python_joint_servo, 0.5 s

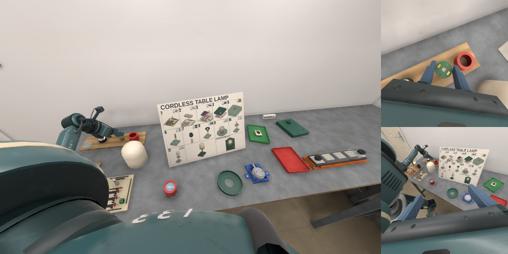R joints -23 69 59 134 -45 76 -34, 288 -243 395, 28 84 -47, 96 -29 6, 110. L joints -7 39 41 87 -121 76 -40, 400 598 69, 61 -6 -79, -10 -99 0, 41. Torso joints 382. Base. Head 24 42. Camera 106 34 557, 68 30 -67, 41 -91 0
right.servo_j([-0.399, 1.198, 1.038, 2.331, -0.790, 1.330, -0.599])
right.gripper.move(0.110)
left.servo_j([-0.118, 0.686, 0.716, 1.511, -2.107, 1.334, -0.699])
left.gripper.move(0.041)
torso.move(0.382)
base.move(0.000, 0.000, 0.000)
head.move(0.419, 0.733)

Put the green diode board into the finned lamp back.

right.servo_j([-0.398, 1.199, 1.039, 2.331, -0.789, 1.330, -0.598])
left.servo_j([0.045, 0.923, 0.525, 1.799, -2.278, 1.574, -0.265])
left.gripper.move(0.037)
